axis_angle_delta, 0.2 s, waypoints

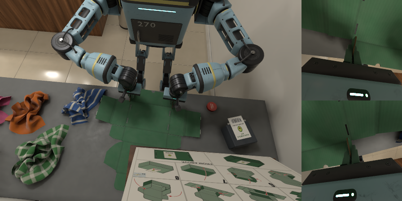R 424 -99 49, -7 -1 -100, -6 -100 1, 2. L 438 129 51, -6 1 -100, -7 -100 -1, 2. Base. Camera 858 29 896, -44 -2 -90, -10 99 3

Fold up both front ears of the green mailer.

right position: -0.9 3.1 -0.4; rotation: 0.10 0.99 -0.12 19.3; gripper: 0.0
left position: -0.3 3.0 -0.4; rotation: 0.09 0.99 -0.09 19.5; gripper: 0.0
base: 0.0 0.0 0.1
